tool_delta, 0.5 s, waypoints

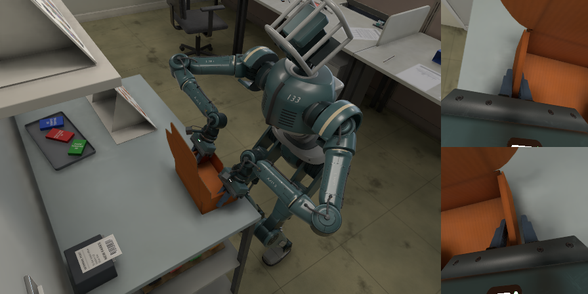R -53 957 893, -44 86 -26, -49 1 87, 28. L 56 949 696, -48 84 -26, -49 -1 87, 10. Base. Camera 983, 5 70 72, 100 -7 0

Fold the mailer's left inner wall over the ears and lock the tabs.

R518502435500502501522 L483499525500498500498 B500500500
